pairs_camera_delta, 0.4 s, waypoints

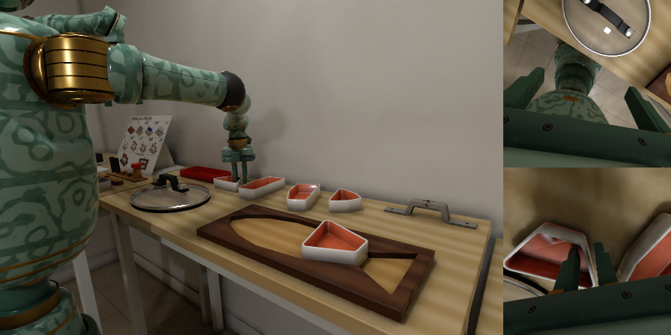R -40 45 1048, 7 97 23, 98 -3 -18, 21. L -377 -195 854, 7 97 22, 92 3 -39, 110. Base. Camera 309, -7 -97 -23

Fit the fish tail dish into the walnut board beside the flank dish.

R: position x=+0 y=-3 z=-1 grip=-21 | base forward=+0 left=+0 turn_left=+0.0
